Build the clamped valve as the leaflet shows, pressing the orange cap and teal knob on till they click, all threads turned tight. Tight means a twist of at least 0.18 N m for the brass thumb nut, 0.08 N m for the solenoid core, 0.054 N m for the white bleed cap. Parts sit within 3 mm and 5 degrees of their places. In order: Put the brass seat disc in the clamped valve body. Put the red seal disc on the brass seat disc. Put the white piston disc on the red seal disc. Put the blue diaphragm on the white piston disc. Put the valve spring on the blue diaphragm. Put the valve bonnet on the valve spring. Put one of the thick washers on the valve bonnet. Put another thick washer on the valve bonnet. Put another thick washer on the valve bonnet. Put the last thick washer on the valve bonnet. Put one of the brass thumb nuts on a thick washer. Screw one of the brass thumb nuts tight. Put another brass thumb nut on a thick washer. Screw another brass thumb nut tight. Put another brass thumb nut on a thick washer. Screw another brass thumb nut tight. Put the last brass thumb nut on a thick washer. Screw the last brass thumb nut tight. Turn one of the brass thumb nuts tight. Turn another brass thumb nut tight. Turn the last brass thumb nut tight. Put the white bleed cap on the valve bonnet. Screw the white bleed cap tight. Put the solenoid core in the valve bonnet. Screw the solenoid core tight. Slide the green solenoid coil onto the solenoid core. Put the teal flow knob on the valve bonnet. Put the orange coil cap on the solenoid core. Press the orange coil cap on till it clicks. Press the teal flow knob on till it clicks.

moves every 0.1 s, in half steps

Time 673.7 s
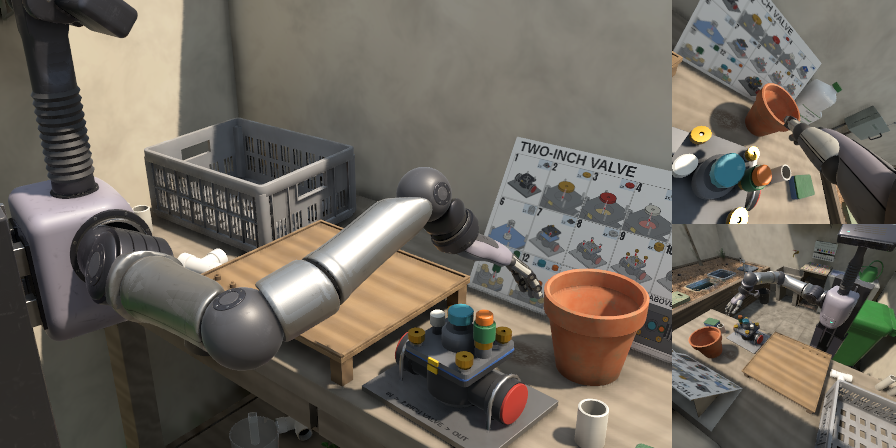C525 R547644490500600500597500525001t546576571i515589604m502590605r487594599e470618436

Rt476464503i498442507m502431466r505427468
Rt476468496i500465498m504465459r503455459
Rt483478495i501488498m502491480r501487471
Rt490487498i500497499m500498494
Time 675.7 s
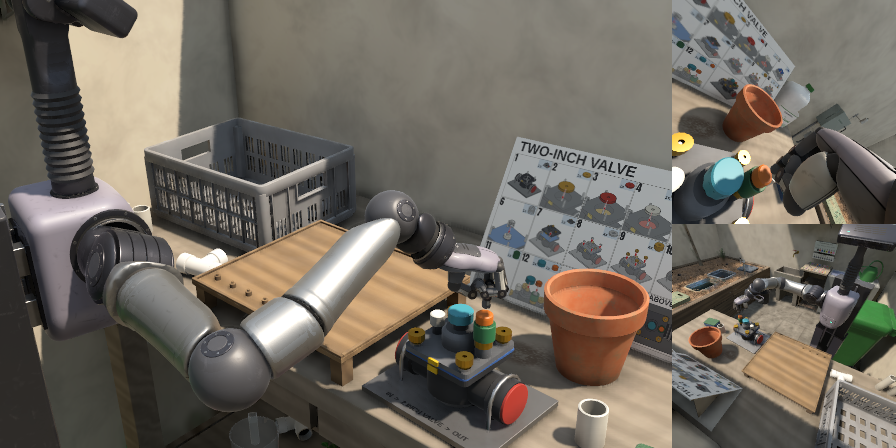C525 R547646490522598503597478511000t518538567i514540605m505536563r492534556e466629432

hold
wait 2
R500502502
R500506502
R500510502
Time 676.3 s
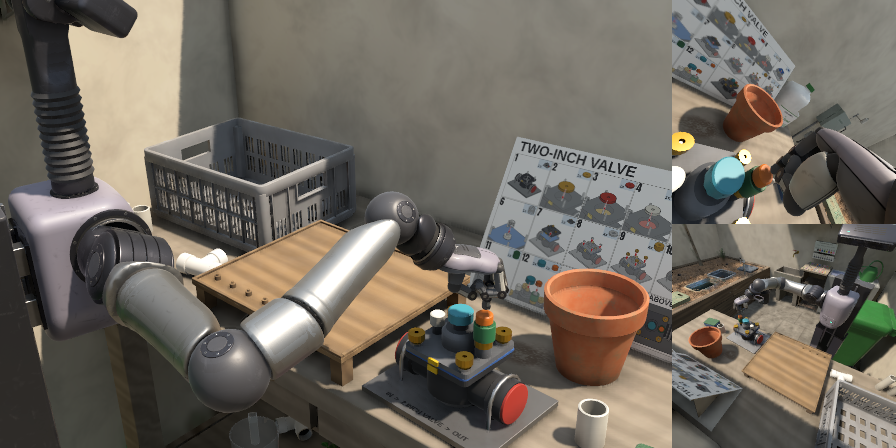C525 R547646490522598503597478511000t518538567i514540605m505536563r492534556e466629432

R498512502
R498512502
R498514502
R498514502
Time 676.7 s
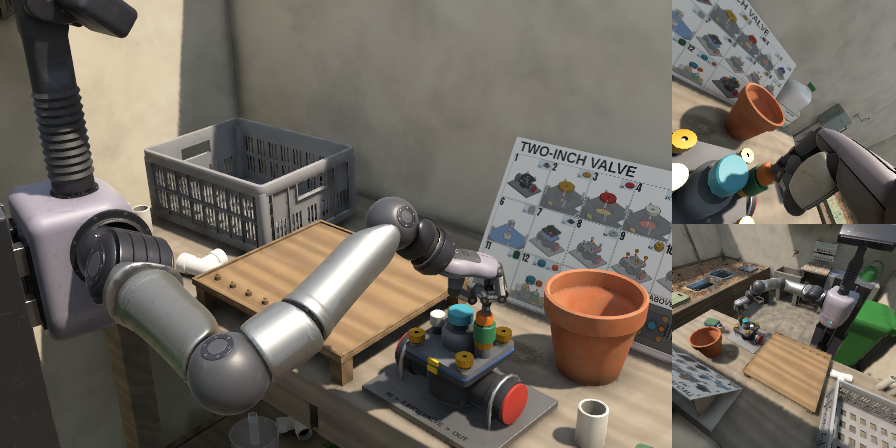C525 R547648490522597503597477511000t518538567i514540605m505536563r492534556e465630432

R498518502
R500522502
R500526502
R502528500
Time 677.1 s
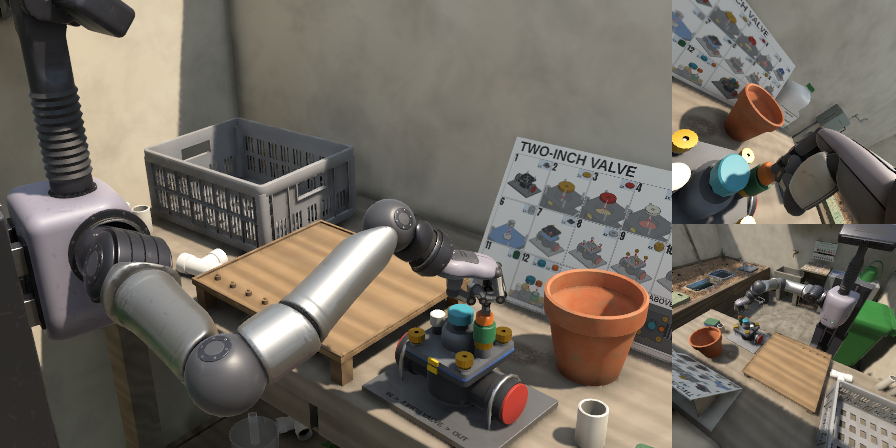C525 R547648490524597503596476511000t518538567i514542605m505536563r492534556e465631432

R502530500i500498499
hold
Ri501496499
Ri501497499
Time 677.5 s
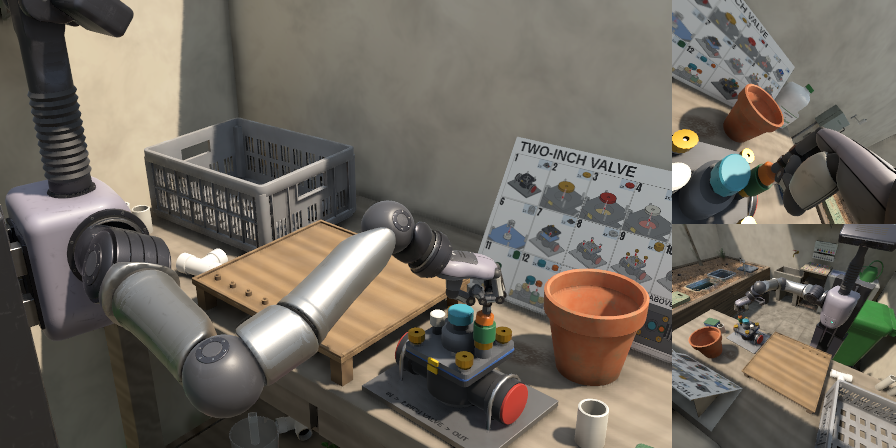C525 R547648490525597503596475511000t518538567i514543605m505536563r492534556e465631432

hold
Ri501496499
Ri500496499
Ri500495499
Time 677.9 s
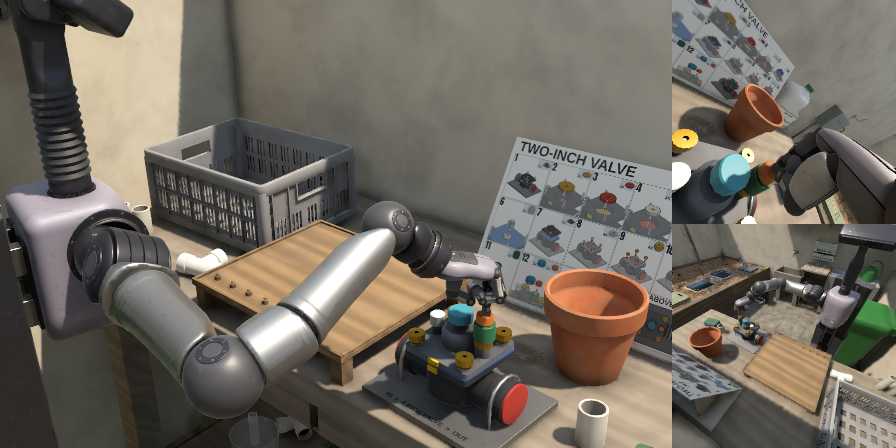C525 R547648490525597503596475511000t518538567i514542605m505536563r492534556e465631432

Ri501494498
R502530500i501494498
R502534500
R502538500i501494498
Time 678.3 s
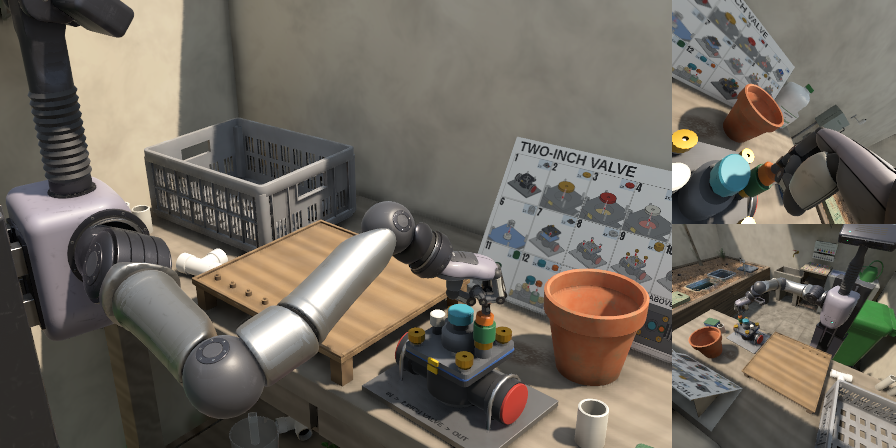C525 R547648490525597503596475511000t518538567i514541605m505536563r492534556e465631432

R502542500
R502546500
R502550500
R502552500i501493498
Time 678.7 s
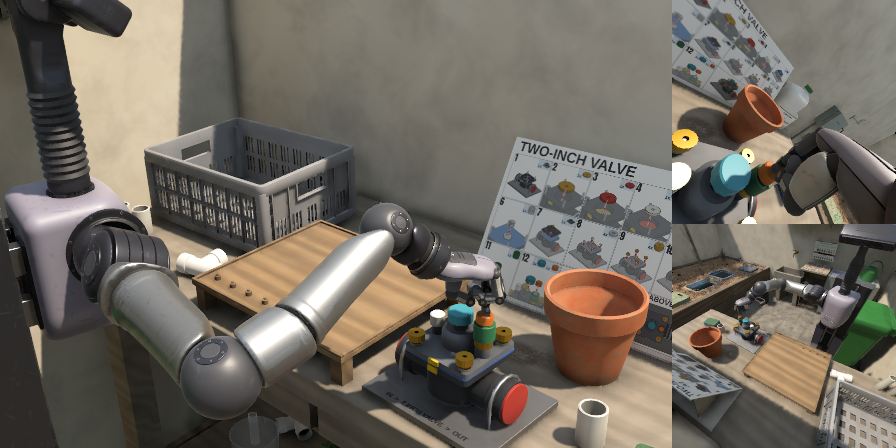C525 R547648490526597504596474511000t518538567i514542605m505536563r492534556e465632431

R504554500497500510500
R504556500i501492497
hold
hold
Ri502490497
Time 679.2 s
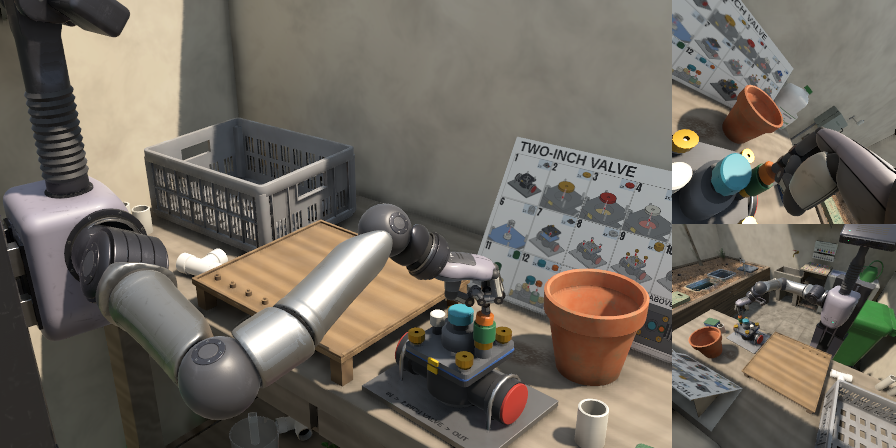C525 R546648490527596504596473511000t518538567i514543605m505536563r492534556e465632431

Ri502490496
hold
Ri502490496
hold
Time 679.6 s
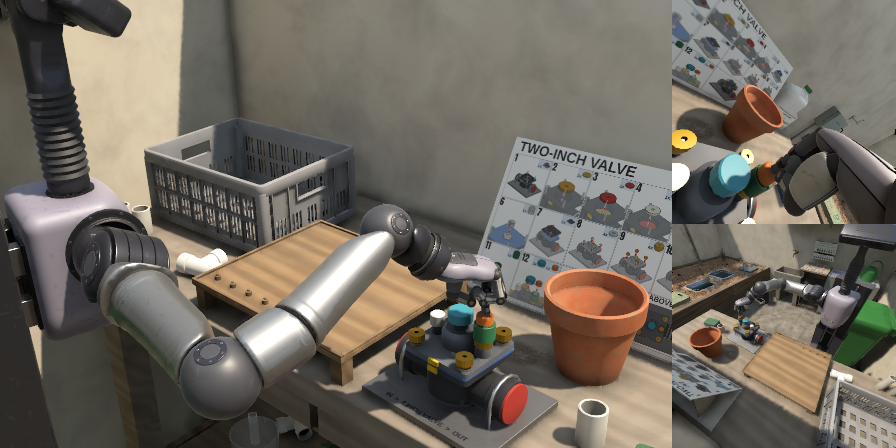C525 R547648490527596504596473511000t517537567i515540605m505536563r492534556e465632431

hold
hold
hold
Ri500496498
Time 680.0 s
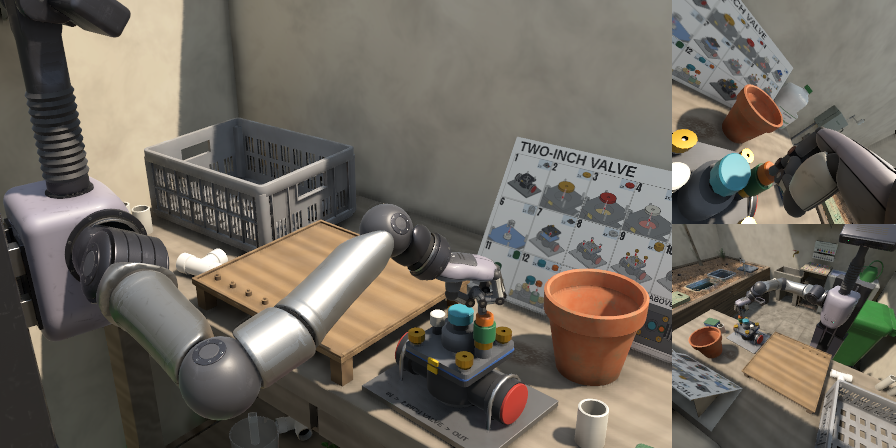C525 R547648490526596504596474511000t517537568i516537603m505536563r492534556e465632431

Ri500495497
R502554502i499498499
R504544500i500497498
R504532500i501495497
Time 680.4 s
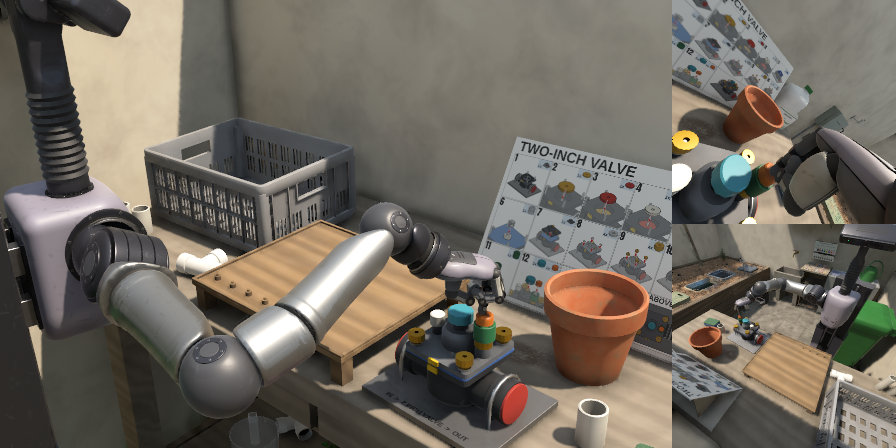C525 R547648490526597504596474511000t517537567i515538604m505536563r492534556e465631432

R506514500
R506500500i500496498
R502504500i500498499
R498512500i499499500
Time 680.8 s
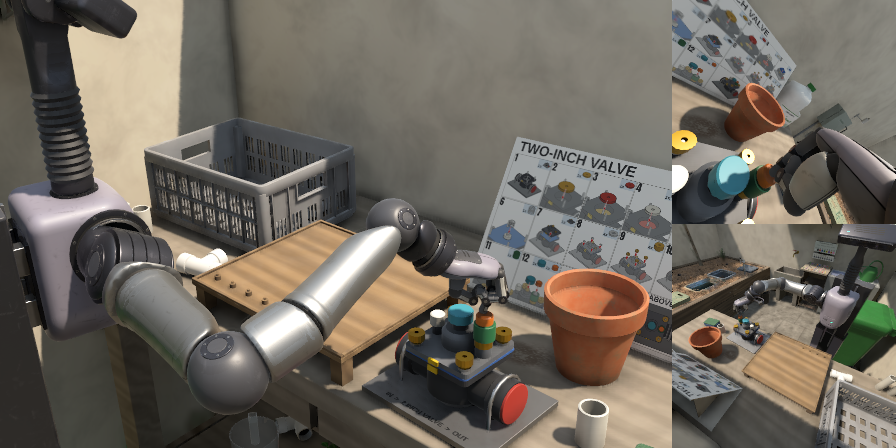C525 R548648490522597503597478511000t517537567i515535602m505536563r492534556e466630432

R496520502
R494528504
R483526517498500506500i500499500
R472524532497500510500
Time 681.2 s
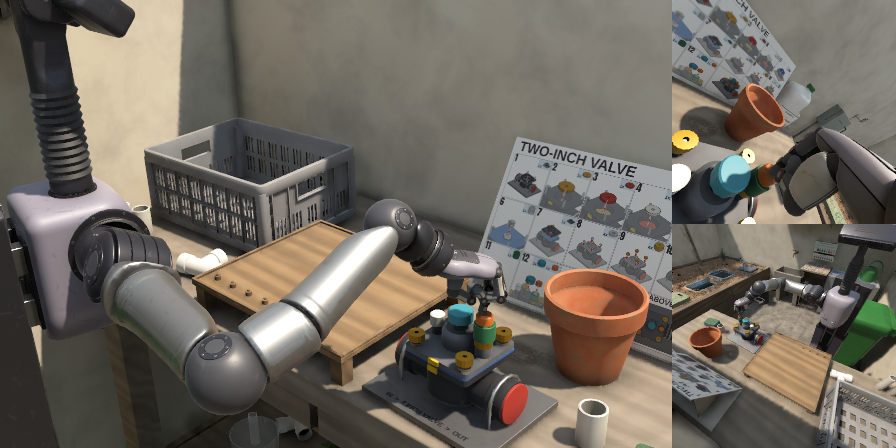C525 R547648490523597503597477511000t517537567i515538603m505536563r492534556e465630432

R463526544495500512500i500498499
R463530550495498512500i500497499
R469538542
R480526525i499501500
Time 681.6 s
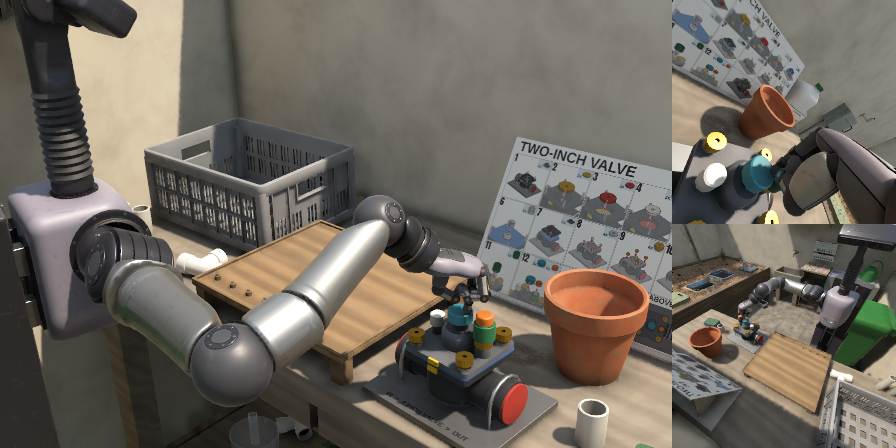C525 R542651496519598501598481512000t517537567i515539604m505536563r492534556e467627433

R485532513
R492534508i500499500
R496534508i500497499
hold
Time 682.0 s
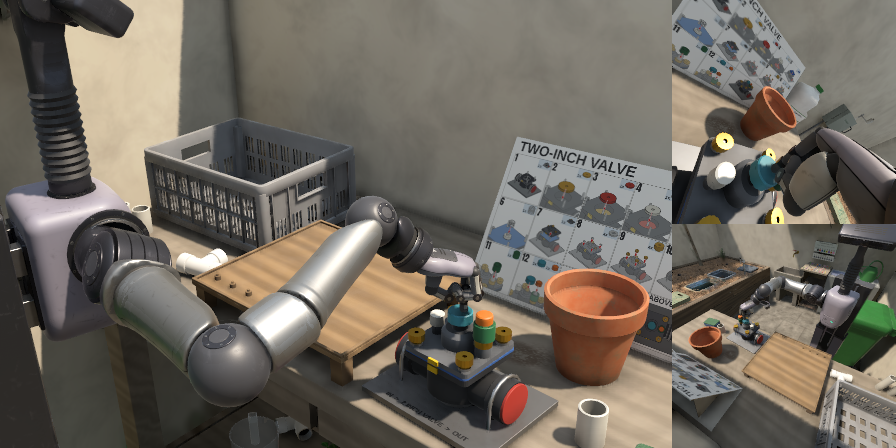C525 R540651497520598502597480511000t517537567i514543605m505536563r492534556e467628433

hold
hold
Ri501495498
hold
Ri501494498
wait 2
R497534510
R497532514i501494498
hold
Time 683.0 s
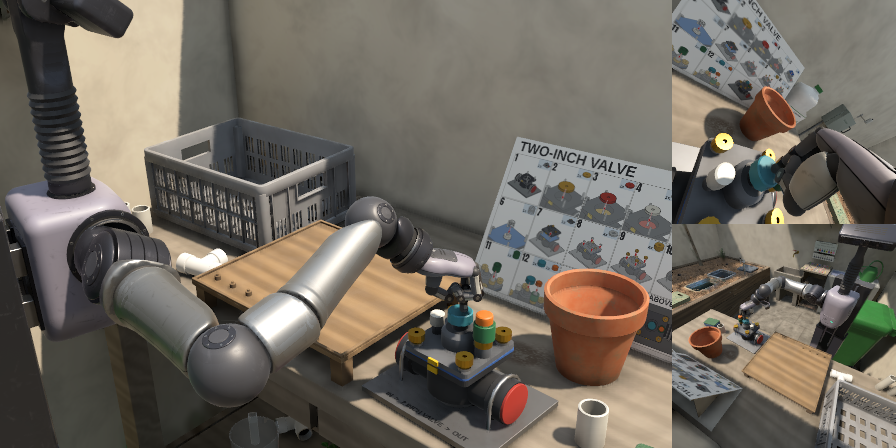C525 R540651497521598502597479511000t517537567i514542605m505536563r492534556e467627433

hold
R497536514
R497540512i501494498
R498546506i501495498
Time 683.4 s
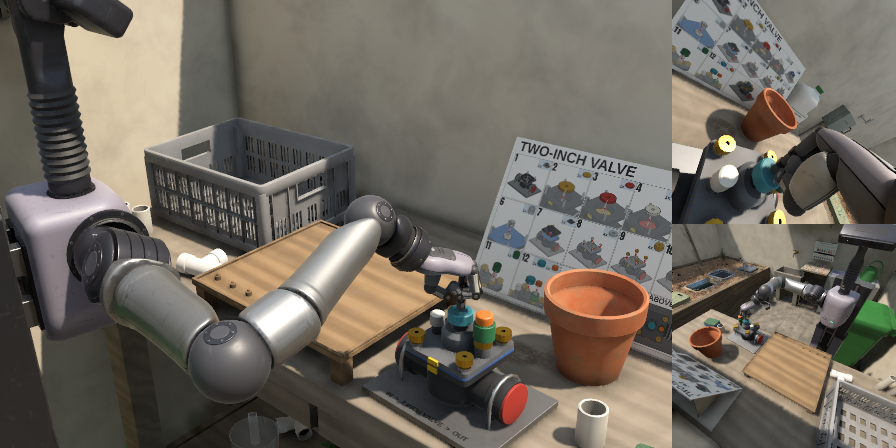C525 R540651498521598502597479512000t517537567i515540604m505536563r492534556e467627433

R500550504i501495498
R500554504
R500558504497500510500
R498562504
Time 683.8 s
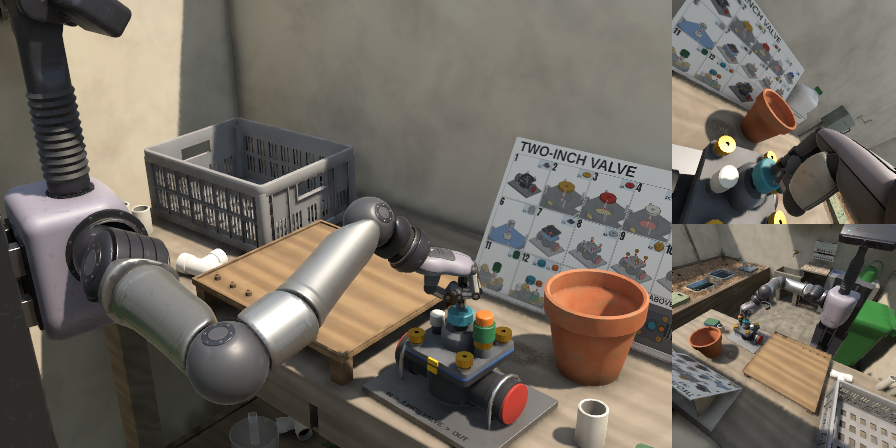C525 R540651498522598502597478512000t517537567i515539604m505536563r492534556e467627433

R500564504
hold
R508504504500500502500
hold
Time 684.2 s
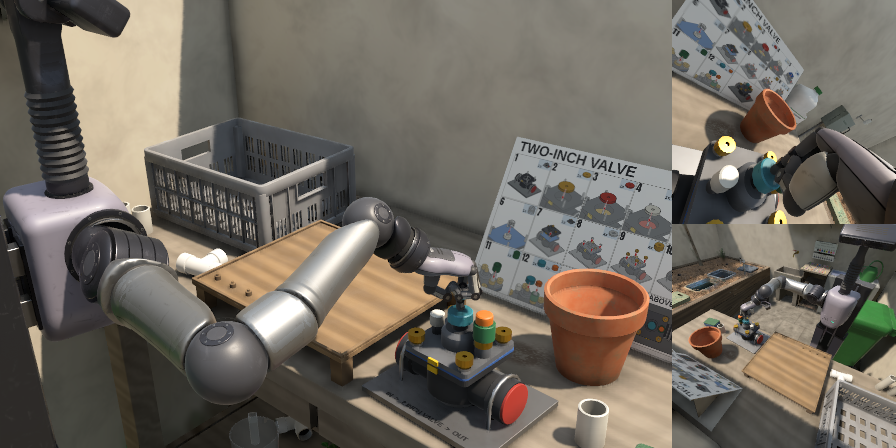C525 R540651498522598503597478511000t517537567i515539604m505536563r492534556e467627433

Ri501496498
Ri500500499
Ri499503501
Ri499504501
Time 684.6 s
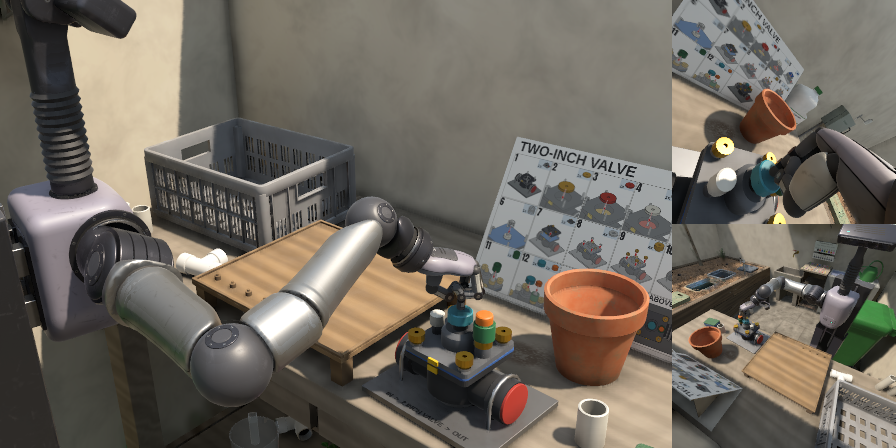C525 R541651498522598503597478511000t517536568i515537603m505536563r492534556e467628433

R502502504i499504501
R502492502i499504501
R502478502i499505501
R500462502i499505501
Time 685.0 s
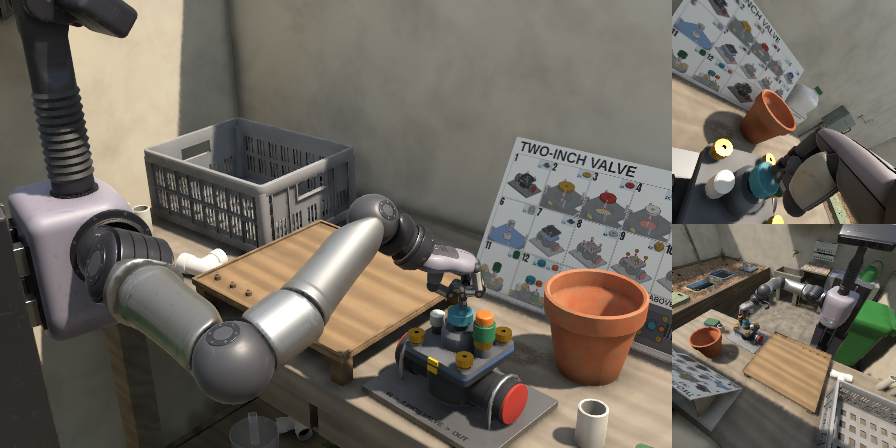C525 R541650498521598503597479511000t517537567i515538604m505536563r492534556e467627433

R498452502i500502501
R498456502
R498466502
R500480502
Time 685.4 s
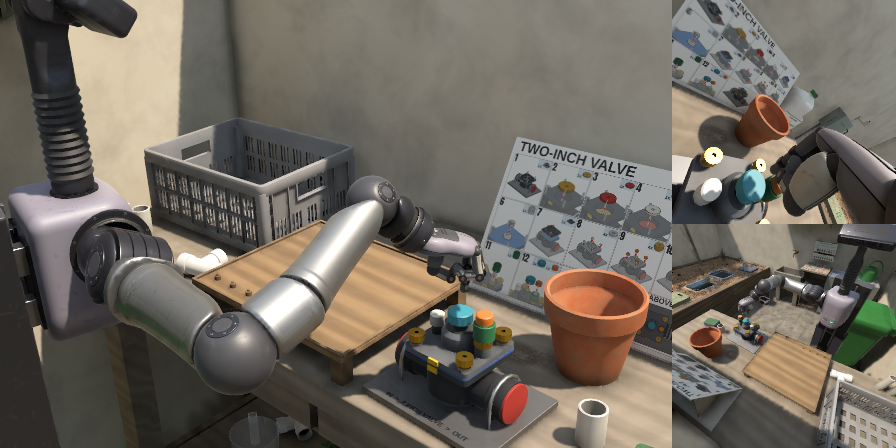C525 R541643498521598503597479511000t517537567i515540605m505536563r492534556e468625433

hold
hold
hold
hold
R490484499
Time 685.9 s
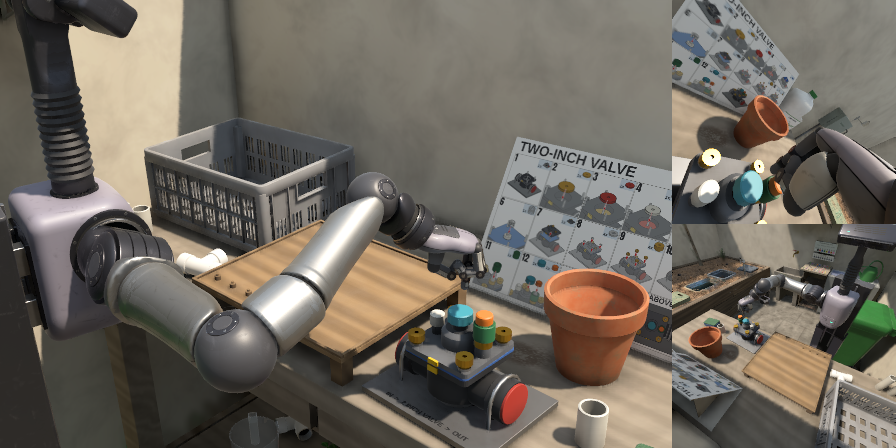C525 R541643498521598503597479511000t517537567i515540605m505536563r492534556e468624434

R480466497
R466444492
R457428489
R455424487
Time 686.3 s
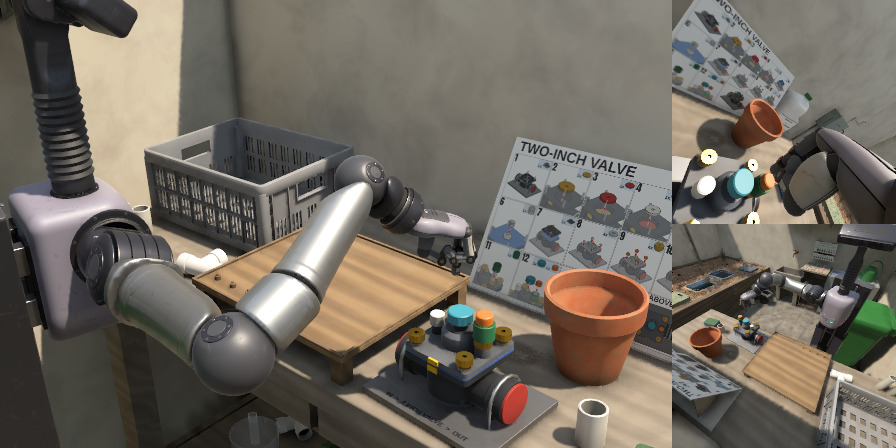C525 R536634497521598503597478511000t517537567i515540605m505536563r492534556e467624433

R455426489
R462438492
R470452494
R482470497
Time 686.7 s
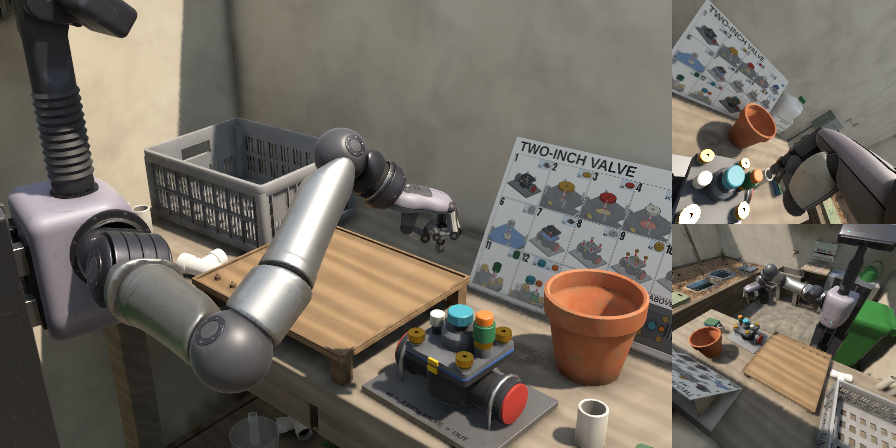C525 R531625495521598503597478511000t517537567i515540605m505536563r492534556e467623433

hold
hold
hold
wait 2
Rt500500507i499507502m500500503
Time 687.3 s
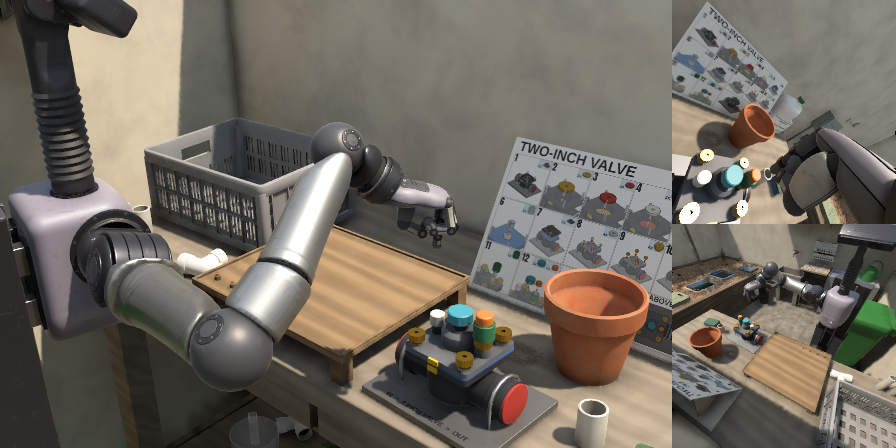C525 R530624495521598503597479511000t517537568i515540605m505536563r492534556e467623433

R498500502t498493525i499523504m499502517r499499511
Rt496472536i501539502m498520535r498507531
Rt496457529i502538499m498546538r497537545
Rt497460513i504528496m499545525r498552535
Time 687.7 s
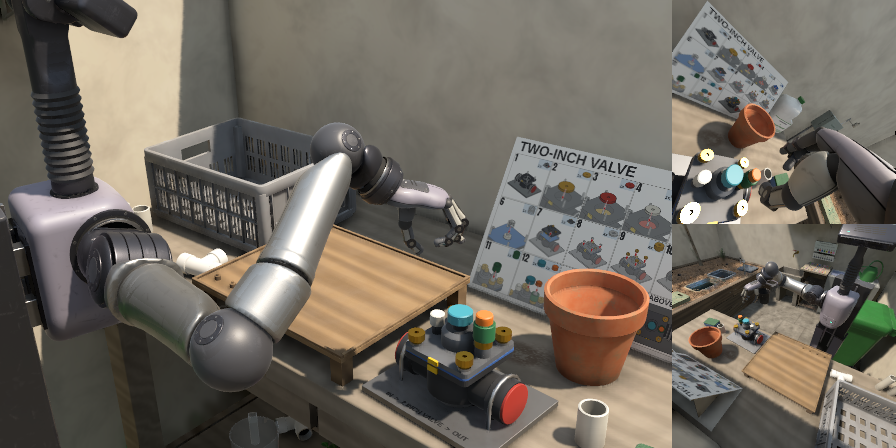C525 R530624495521598503597479511052t513507606i515579607m503564603r489551597e467623433

Rt499474500m500531509r498545516
Rm500517500r501526501
Rr501512498
Rm500505499
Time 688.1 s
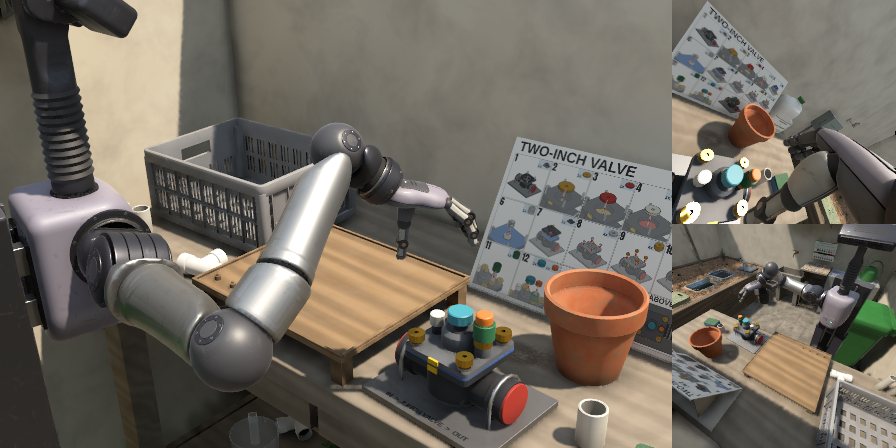C525 R530624495521598503597479511080t513490603i518589604m503589606r490588603e467623433

Rr500503499
hold
hold
hold
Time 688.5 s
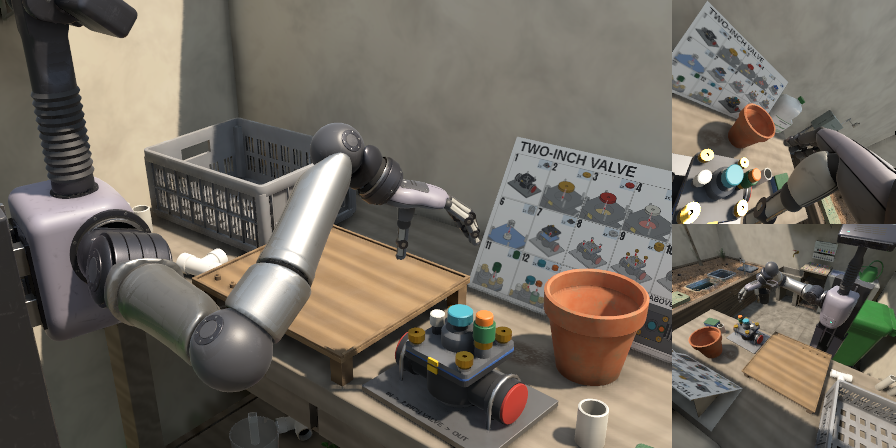C525 R530624495521598503597479511080t513490603i518589604m503590605r490590602e467623433

hold
hold
hold
hold
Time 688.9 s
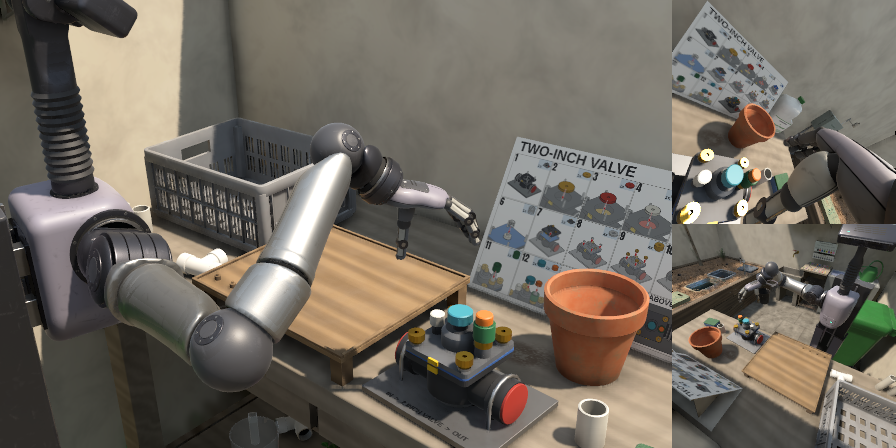C525 R530624495521598503597479511080t513490603i518589604m503590605r489590602e467623433

done
